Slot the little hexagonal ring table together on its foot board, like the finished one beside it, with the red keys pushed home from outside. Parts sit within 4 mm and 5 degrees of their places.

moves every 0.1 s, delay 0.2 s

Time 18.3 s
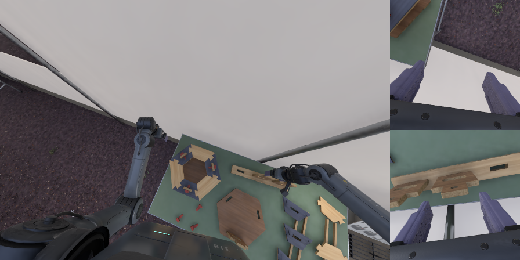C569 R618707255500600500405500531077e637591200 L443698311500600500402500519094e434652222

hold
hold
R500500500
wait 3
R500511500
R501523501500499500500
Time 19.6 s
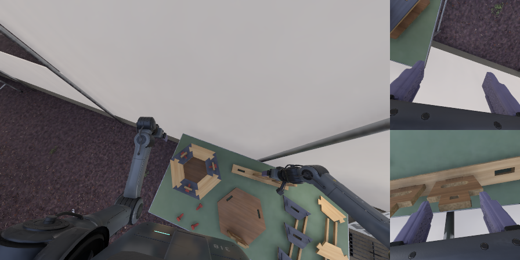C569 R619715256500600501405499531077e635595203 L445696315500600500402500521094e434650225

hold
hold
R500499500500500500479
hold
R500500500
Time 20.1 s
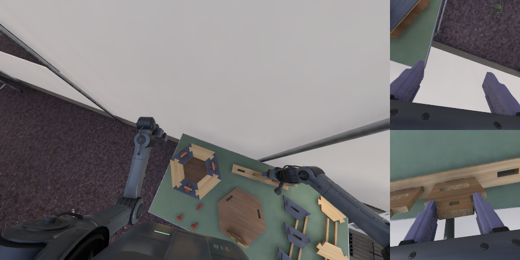C569 R619718256500600501405499532058e634597204 L445696315500600500402500521094e434650225

hold
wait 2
R500493500
R499487499
R495482497500497500500
R487480492500493500500
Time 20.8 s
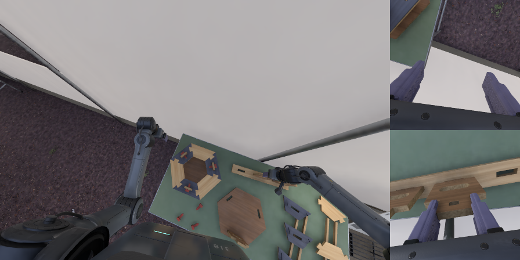C569 R619716256500600501405499532050e635596203 L445696315500600500402500521094e434650225

R474484484500487500500
R461490477500482500500
R453496472500479500500
R450500470500478500500
R450501470500478500500
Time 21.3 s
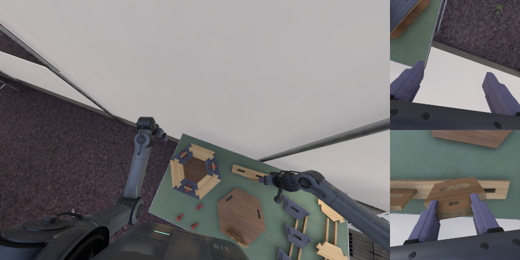C569 R605708248500600501400500509050e637591199 L445696315500600500402500521094e434650225

R450501470499479500500e496512504
R450502470499479501500e493516507
R451503471500478501500
R455505472500480500500
R461507476500483500500
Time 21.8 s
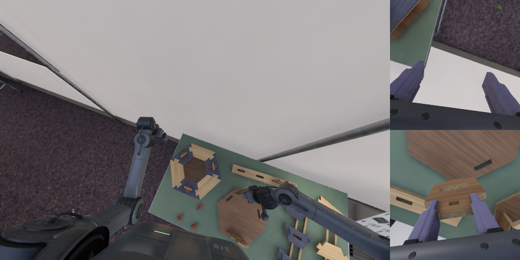C569 R577709231500600500405500468050e634597199 L445696315500600500402500521094e434650225

R472510484500488500500
R483512490500493500500
R493508496
hold
R501500500
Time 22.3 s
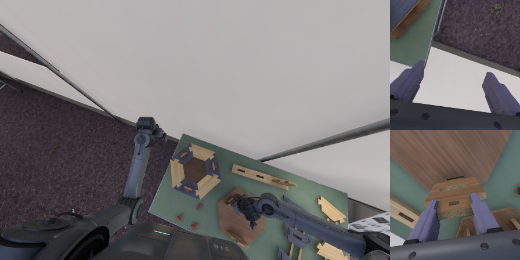C569 R561714222500600500416500446050e629608202 L445696315500600500402500521094e434650225

hold
hold
R500502500
R499504500500499500500
R499504500
R500504500
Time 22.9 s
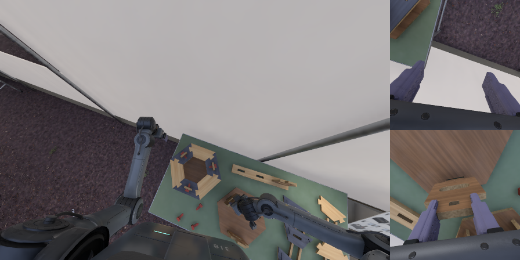C569 R561715222500600500416500446050e628608201 L445696315500600500402500521094e434650225

R501505500
R500505500
R500504500
R500504500
R500504500
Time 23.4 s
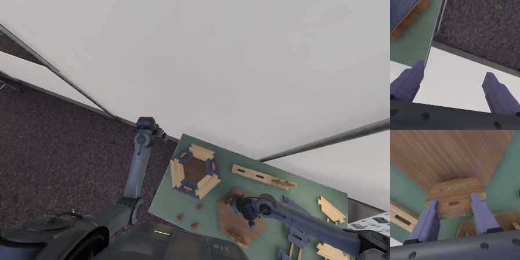C569 R561718222500600500416500445050e628610202 L445696315500600500402500521094e434650225

R500505500
R500505500
R500504500
R500500500
hold
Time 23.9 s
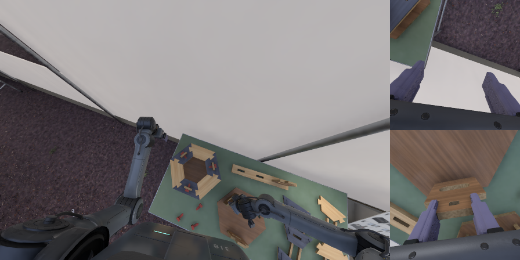C569 R561720222500600500416500445050e627611202 L445696315500600500402500521094e434650225

hold
hold
hold
hold
R500500500500500500517
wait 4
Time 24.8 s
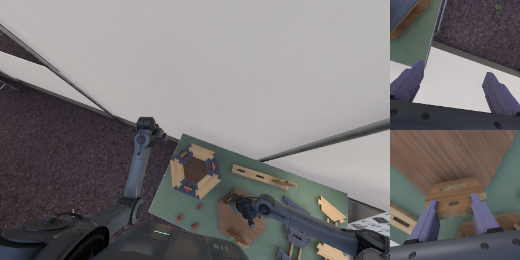C569 R561720222500600500416500445051e627611202 L445696315500600500402500521094e434650225

hold
R499497500
R500491500
R501483500
R503475499
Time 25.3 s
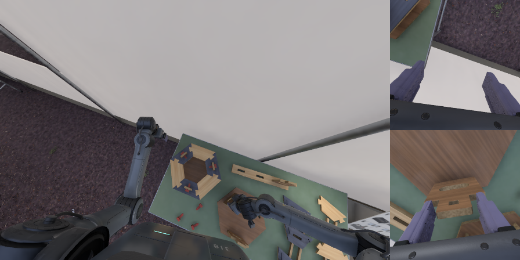C569 R560719222500600500416500445067e627611202 L445696315500600500402500521094e434650225

R511470499500503500510
R527468498500507500500
R542473496500511500500
R553486495499514500500
R558498498499516500500
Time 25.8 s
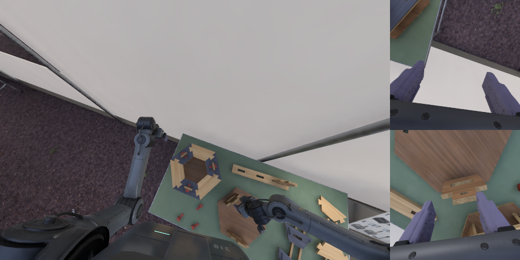C569 R569704221500600501412500452067e633600197 L445696315500600500402500521094e434650225

R560502502500517500500
R561502507501517500500
R560502512500517500500
R558502516500517500500
R557502520500517500500
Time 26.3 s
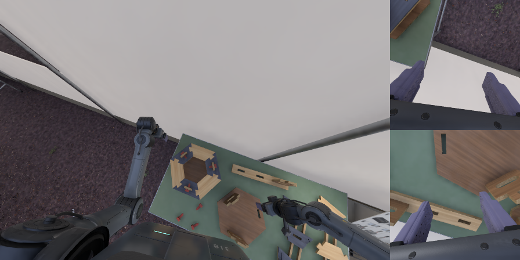C569 R601703221500600500402500481077e639578186 L445696314500600500402500521094e434650225

R557503523500517499500
R555503527500516499500
R551502528500516500500
R547501528500515500500
R540502525500513499500
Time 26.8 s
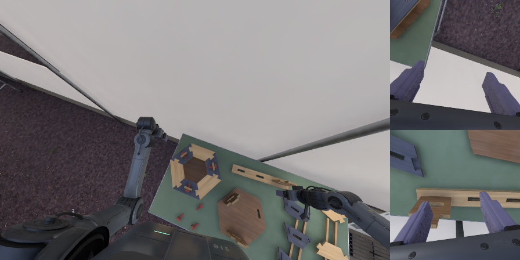C569 R633704234500600500401500513077e639575186 L445696315500600500402500521094e434650225

R530502521500510499500
R519501514500506500500
R509500506
hold
hold
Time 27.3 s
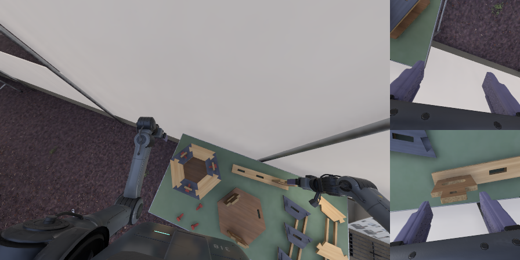C569 R650705244500600500405500532077e639582193 L445696315500600500402500521094e434650225

hold
R501511501e499505507
R502523502
R501526503
R500524500500500500481
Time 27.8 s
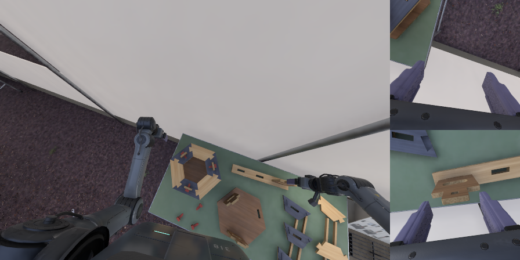C569 R650708245500600500405500532077e639583194 L445696315500600500402500521094e434650225

R500518500
R500512500
R500506501
hold
hold
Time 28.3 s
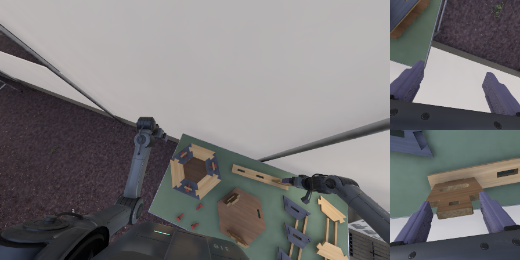C569 R650718245500600500405500532068e637591199 L445696315500600500402500521094e434650225

R500500500500500500479
hold
hold
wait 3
R500493500
R499486499500499500500
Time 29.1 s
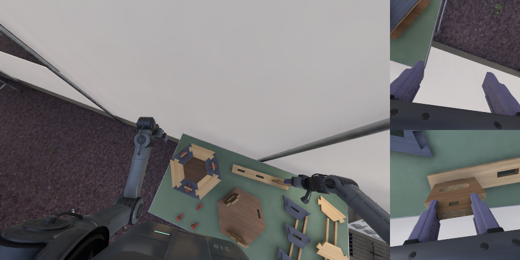C569 R651718245500600500405500532050e636591199 L445696315500600500402500521094e434650225

R497480495500493500500
R491479489500485500500
R482484480500475500500
R475492473500467500500
R471497469500463500500
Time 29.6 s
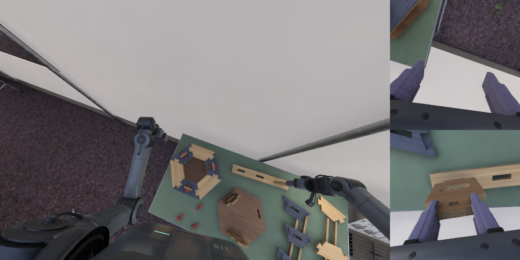C569 R649711243500600500402500521050e638585194 L445696315500600500402500521094e434650225

R470500466500462500500
R469501466500462501500
R469501466500461501500
R469501467500461500500
R470501467500461500500
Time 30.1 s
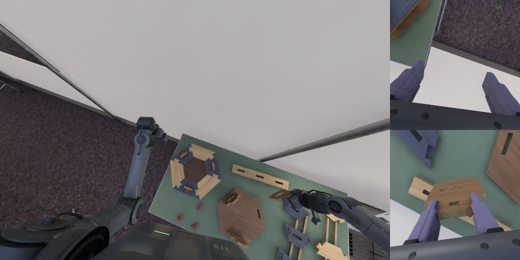C569 R633709226500600501411500454050e639576186 L445696315500600500402500521094e434650225

R469501466500461500500
R470502466500462500500
R472504469500465501500
R475506473500468501500
R482511480500476500500
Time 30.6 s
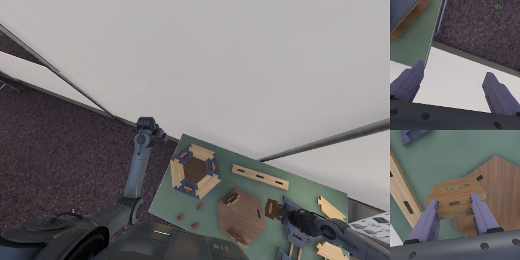C569 R616710208500600500466500406050e639572181 L445696315500600500402500521094e434650225

R488513487500485500500
R494509494500493500500
hold
hold
R501499500500500500500
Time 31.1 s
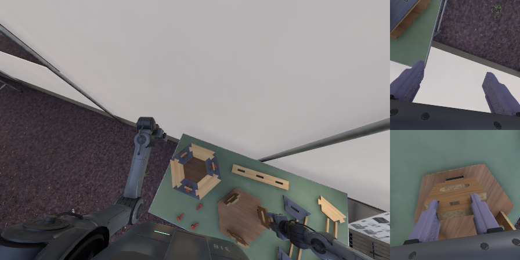C569 R606715198499600500504500400050e639577181 L445696315500600500402500521094e434650225

hold
R500502500
R501505501500500499500
R500506500
R500505500
R500505500
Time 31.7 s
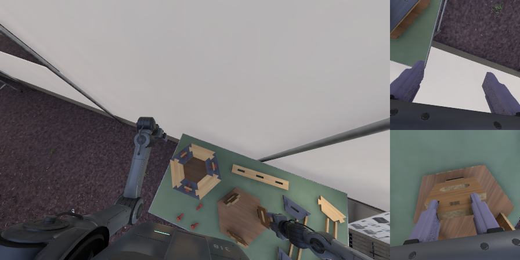C569 R607716198500600500505500400050e638578182 L445696315500600500402500521094e434650225

R500505500
R500506500
R500506500
R500505500
R500504500
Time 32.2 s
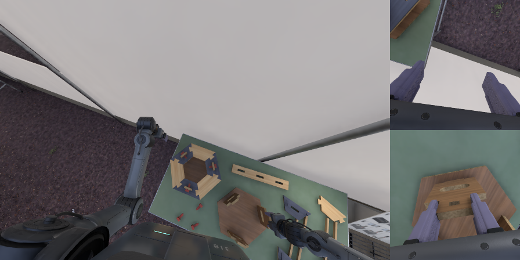C569 R607719198500600500505500400050e638581182 L445696315500600500402500521094e434650225

R501504500
R500500500500500500500
hold
hold
hold
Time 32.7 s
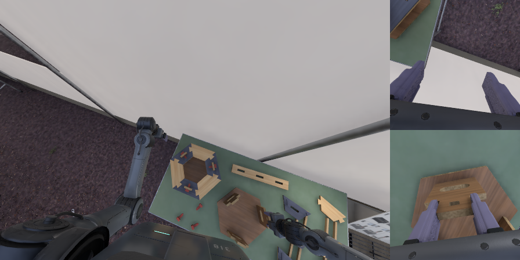C569 R607720198500600500505500400050e638582183 L445696315500600500402500521094e434650225

hold
hold
R500500500500500500517
hold
hold
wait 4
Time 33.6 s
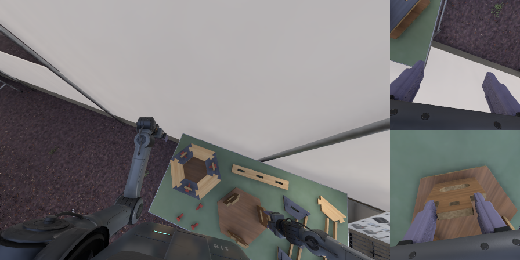C569 R607720198500600500505500400067e638582183 L445696315500600500402500521094e434650225

R500495500
R501489500
R503481500500502500500
R504476501500505500528
R517478502501510499500
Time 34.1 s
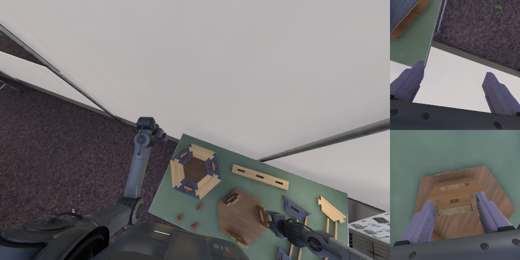C569 R607717198500600500504500400067e638579182 L445696315500600500402500521094e434650225

R534484504501516499500
R546498505500518499500
R550512506500517499500
R550521506501515499500
R551524505501515499500
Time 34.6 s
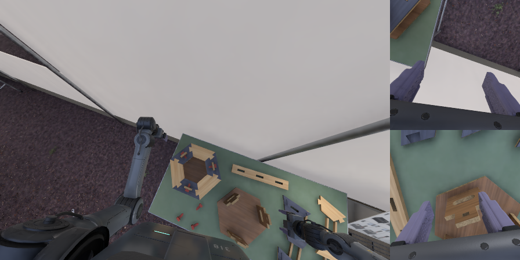C569 R623710200502600501479501402080e639568180 L445696315500600500402500521094e434650225

R550525506501515499500
R550525506501515498500
R546523505501514498500
R541520504501512499500
R534516504501509499500
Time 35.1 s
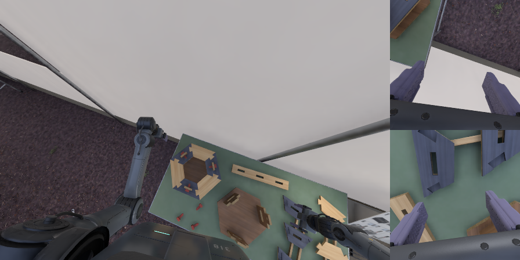C569 R651723203504600502452503412094e638579183 L445696315500600500402500521094e434650225

R525511503500507499500
R514506501500504499500
R505502500
hold
hold
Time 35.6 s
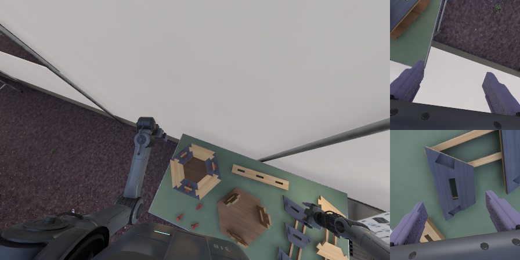C569 R665730204505600502441505420094e636590187 L445696315500600500402500521094e434650225

R500510500498501499500
R500520500496502498500
R499526502496502497500
R501528501496501497500
R502525500497501498500
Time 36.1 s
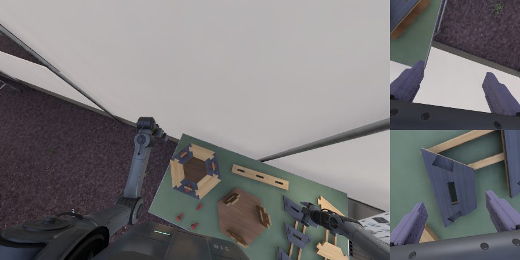C569 R665736204507600498439503421094e635595189 L445696315500600500402500521094e434650225

R501520499498501499495
R501514498
R501509499
R501505500500500499500
hold
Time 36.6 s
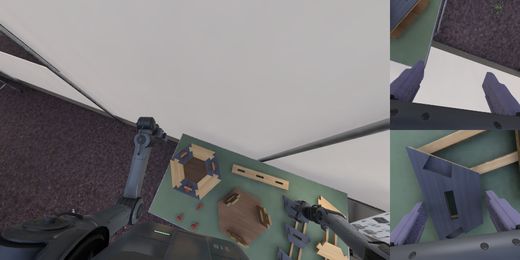C569 R665747204510599494438501422094e628609194 L445696315500600500402500521094e434650225

R500500500
R500499500500500500479
hold
R500500500
hold
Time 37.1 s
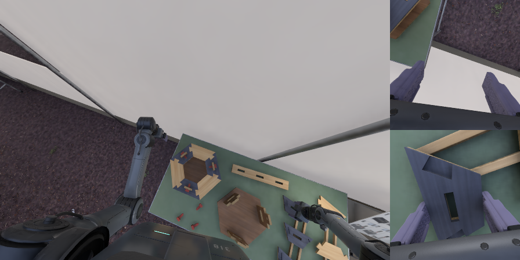C569 R665748204510599494438502421081e628610195 L445696315500600500402500521094e434650225

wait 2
R500493500
R499485501e511481498
R498475502500499500500
R493468504500497501500
R482463508499493501500
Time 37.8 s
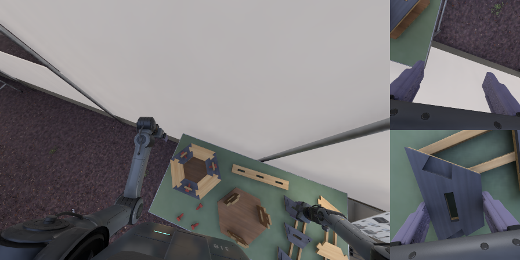C569 R665743204511599494438502421081e630606194 L445696315500600500402500521094e434650225

R470463515499490502500
R459470521499486503500
R451477524499483503500
R447482523499481503500
R447484522500481503500
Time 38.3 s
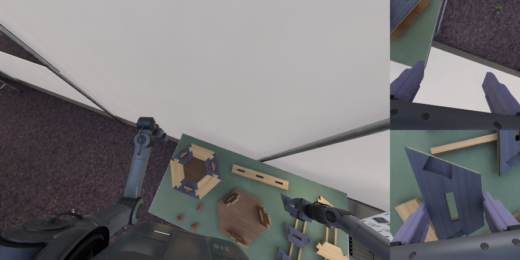C569 R650725212509599495454499411081e637586188 L445696315500600500402500521094e434650225

R446484519500481503500
R445483515499481503500
R445483512499481503500
R444484509500481503500
R443484506500481503500
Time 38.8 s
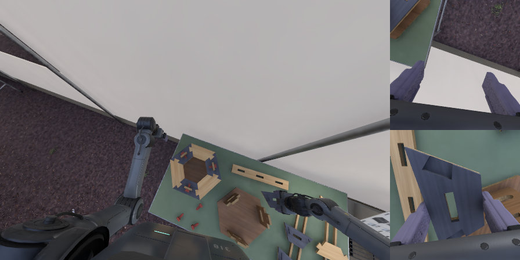C569 R620715222506600496489497401081e638583189 L445696315500600500402500521094e434650225

R443484503500481502500
R444483499500481502500e498511512
R443484496500481502500
R444485494501482502500
R444489491501482502500
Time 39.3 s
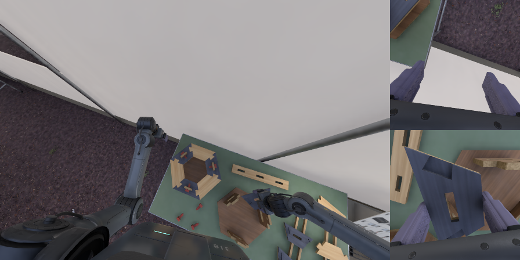C569 R589706225503600498526497404081e638587193 L445696315500600500402500521094e434650225

R451501491500484502500
R460513493500487502500
R476520496500492501500
R490520498
R498512499
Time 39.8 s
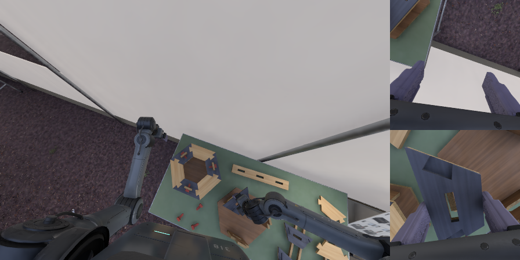C569 R563706221500600499553500415081e632602201 L445696315500600500402500521094e434650225

hold
R501500500
hold
hold
hold
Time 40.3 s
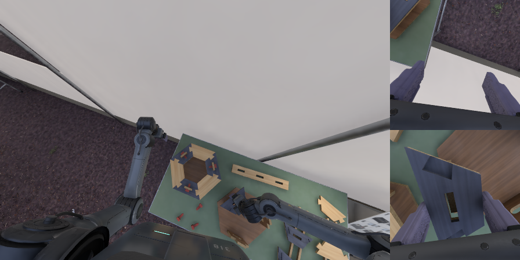C569 R561711221500600499554500416081e630606202 L445696315500600500402500521094e434650225

R500501500
R500503500
R500504500
R500505500
R500505500
R499505500
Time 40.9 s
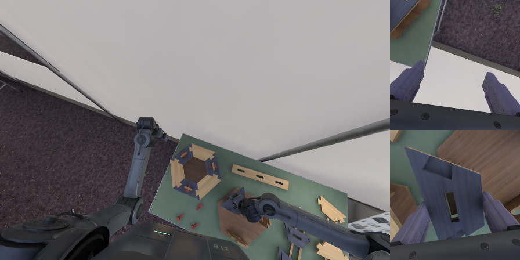C569 R561712221500600499554499416081e629607202 L445696315500600500402500521094e434650225

R499505501
R500505501
R500505500
R500504499
R500504500
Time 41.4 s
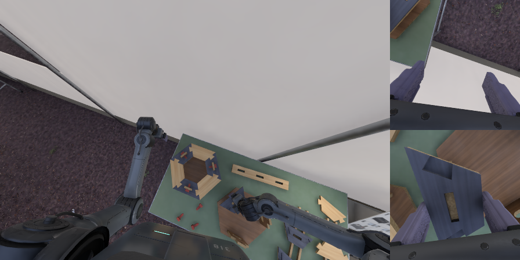C569 R561715221500600499554499416081e629608202 L445696315500600500402500521094e434650225

R500505500
R500505500
R500505500
R500505500
R500505500
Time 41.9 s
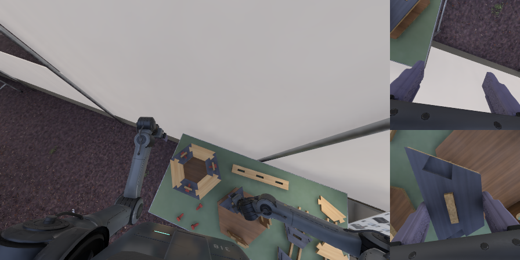C569 R561718221500600499554500416081e628609202 L445696315500600500402500521094e434650225

R500505500
R500505500
R500504500
R500504500
R500505500
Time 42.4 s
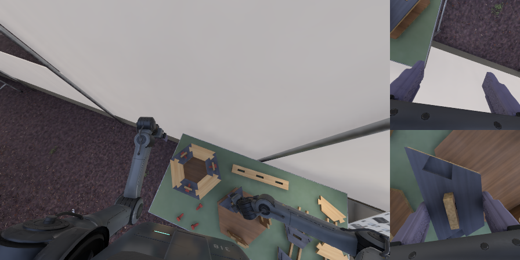C569 R561721221500600499554499416081e627611202 L445696315500600500402500521094e434650225

R500505500
R500504500
R500500500
hold
hold
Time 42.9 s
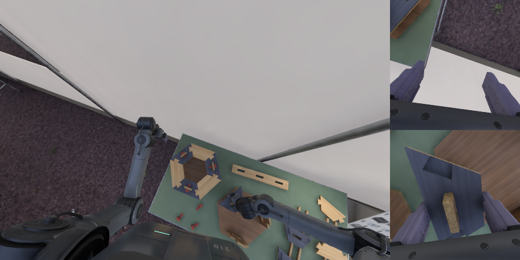C569 R561722221500600499554499416081e626611202 L445696315500600500402500521094e434650225

hold
hold
hold
R500500500500500500513
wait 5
R500497500
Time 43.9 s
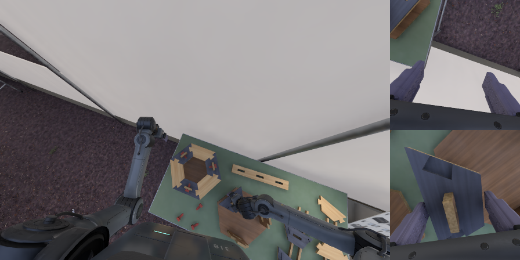C569 R561722221500600499554499416094e627611202 L445696315500600500402500521094e434650225

R500491500
R501483499500499500500
R502475497500498500500
R507472489500494499500
R515474473500486499500
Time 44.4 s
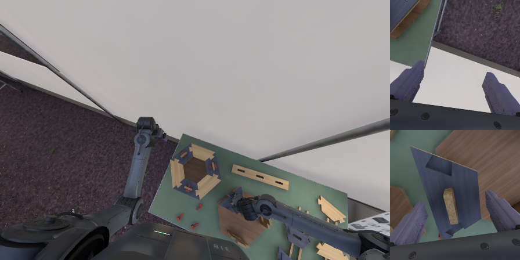C569 R561717220500600499555500417094e628609202 L445696315500600500402500521094e434650225

R521483459500480499500
R525496452500476499500e514466472
R528506452500474499500e509472476
R532511453500472498500
R536512454500470498500
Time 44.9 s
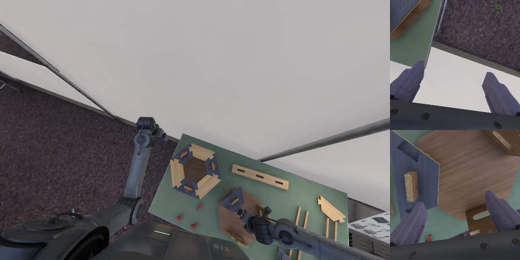C569 R571708202502600499579498439094e635594191 L445696315500600500402500521094e434650225

R540513457500469498500
R545514462500469498500
R547514467499469498500
R550514472499468498500
R554514477499468498500
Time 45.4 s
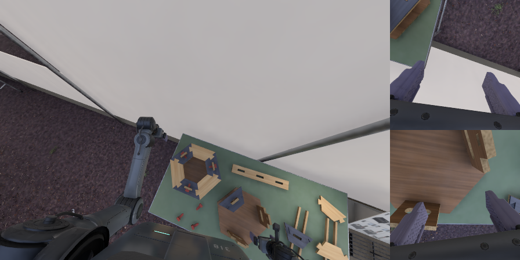C569 R593715178506600501599494492094e637585182 L445696315500600500402500521094e434650225

R556514481498469498500
R557513487498470498500
R558513492498470497500
R559513497497471497500
R556512500497473498500
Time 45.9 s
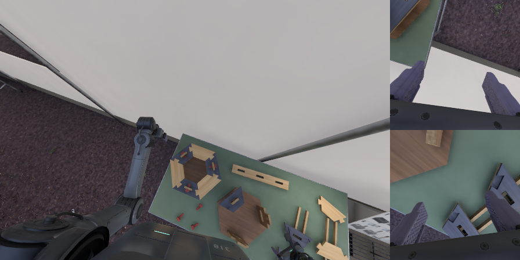C569 R623723167509600502586491549094e637581180 L445696315500600500402500521094e434650225

R553511502498476498500
R546509503498479498500
R535507503498484498500e498509507
R523505502499490499500e498507507
R511502501
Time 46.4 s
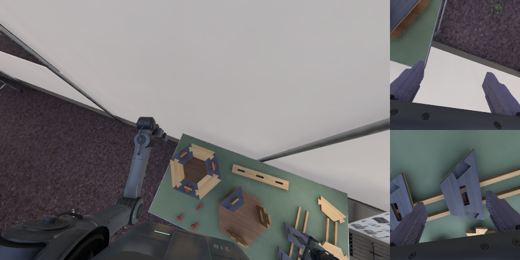C569 R652729167512599502554492583094e637586181 L445696315500600500402500521094e434650225

R502500499500499499500
hold
hold
R502509500499501503500
R504518500499501506500
